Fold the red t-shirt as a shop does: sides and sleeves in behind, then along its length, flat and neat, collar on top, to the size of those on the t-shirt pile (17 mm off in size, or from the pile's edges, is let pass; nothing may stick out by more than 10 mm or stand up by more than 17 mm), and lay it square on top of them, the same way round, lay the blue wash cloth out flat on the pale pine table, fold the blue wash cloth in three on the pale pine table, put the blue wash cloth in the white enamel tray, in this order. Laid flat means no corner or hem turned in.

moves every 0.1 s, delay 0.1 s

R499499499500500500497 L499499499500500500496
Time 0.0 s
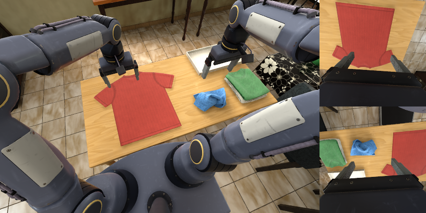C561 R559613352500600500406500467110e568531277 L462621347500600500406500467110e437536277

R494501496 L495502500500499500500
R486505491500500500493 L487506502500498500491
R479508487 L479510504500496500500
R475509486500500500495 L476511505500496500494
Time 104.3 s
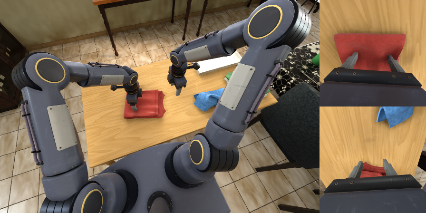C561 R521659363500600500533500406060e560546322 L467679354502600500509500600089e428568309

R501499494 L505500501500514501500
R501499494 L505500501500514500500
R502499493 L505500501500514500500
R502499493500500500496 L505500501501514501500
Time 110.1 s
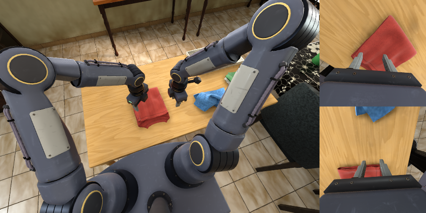C561 R521664347500600500533500406041e560543318 L475665342500600501547500588057e428558302

R490504495 L498500488500483500497
R490504494 L498500488499484500500
R490504494 L498501489500484500497
R489504494 L498502490500484500500
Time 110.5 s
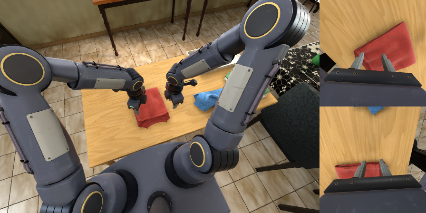C561 R517666345501600500533500406041e557543320 L474665338500600500524500597051e429555299

R490504494 L499502490500485500497
R490504495 L499502491500485500500
R490504495 L499503491500485500500
R490503495500500501500 L500504492500486500500
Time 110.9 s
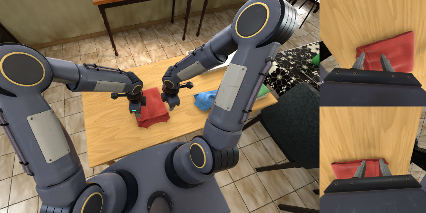C561 R513668343501600500533500406041e553544322 L474666334500600500502500600048e431552298

R490504494 L500504492500487500496
R491503495 L500504493500488500500
R491503496 L500504493500488500500
R492503496 L500504494500489500500
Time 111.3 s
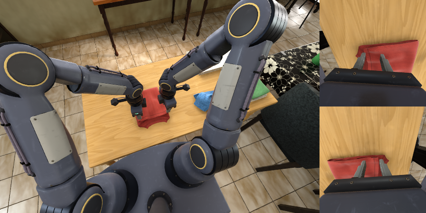C561 R509669341500600500533500406041e550545324 L473668331500600500483500599044e434551297

R493503496 L501504494500490500496
R494502496 L501504495500491500500
R494501497 L501503496500492500500
R496501498 L500502497
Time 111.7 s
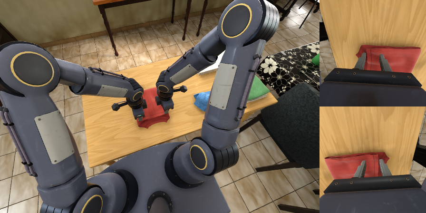C561 R506671340500600500533500406041e547546326 L474670330500600500469500595040e436551297

hold
hold
hold
R500502498499500499500 L501502497500500499500
R500505497499500499496 L502505496499500499497
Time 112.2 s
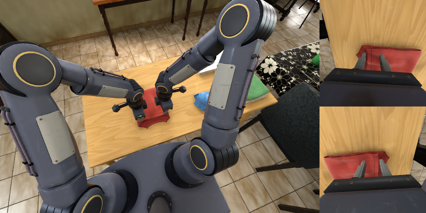C561 R506671340500600500533500406041e546546326 L474671329500600500467500594040e437551297

R500507496498500499500 L502508495498500499500
R501508496498500500494 L503509494498500499500
R501508496498500499500 L502508495498500499500
R501508497498500499500 L501508496498500499497
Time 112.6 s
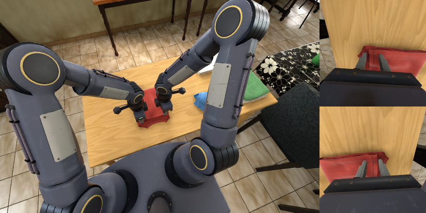C561 R506674339501600497533497406035e545548328 L475674327501600497467503594037e437553299

R500507498 L501507497
R500507499499500500500e500507508 L500507498499500500500
R500505499 L500506499
R500505499 L500505499
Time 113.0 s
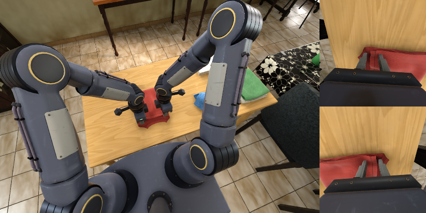C561 R506678338502600495533495406035e543551332 L475678326502600495467505594034e438556302

R500503499 L500503499
R500502499 L500502499
hold
hold
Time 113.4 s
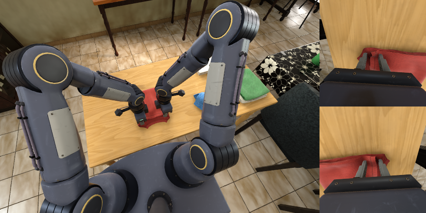C561 R506679338502600495533495406035e543552332 L476679327502600495467505594034e438556302

hold
R499500500500500500494 L499500500500500500495
R499500501500500500490 L499500501500500500490
R499500502 L499500502
R499500502500500500493 L499500502500500500494
R499500501 L499500502
